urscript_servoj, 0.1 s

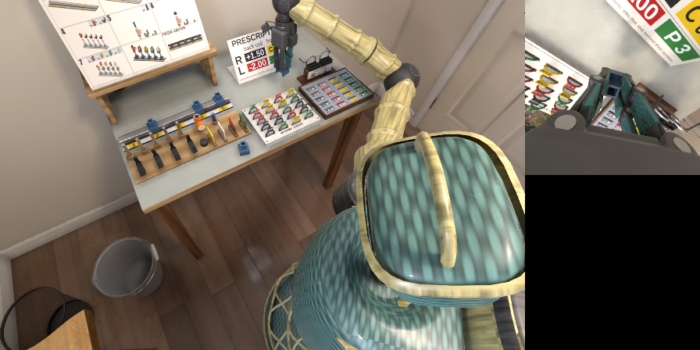R joints 101 105 105 107 95 116 -150, 403 -757 111, 0 1 -100, -45 -89 -1, 20. Torso joints 408. Base. Camera 232 148 817, 14 -49 -86, -97 -26 -1
servoj([1.7685, 1.8283, 1.8379, 1.8709, 1.6631, 2.0252, -2.6190])
rq_move(210)
set_torso([0.408])
set_base([0.000, 0.000, 0.0000])

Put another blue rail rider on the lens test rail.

servoj([1.7025, 1.7858, 1.9105, 1.8634, 1.6818, 2.0314, -2.5689])
rq_move(255)
set_base([0.000, 0.000, 0.0001])
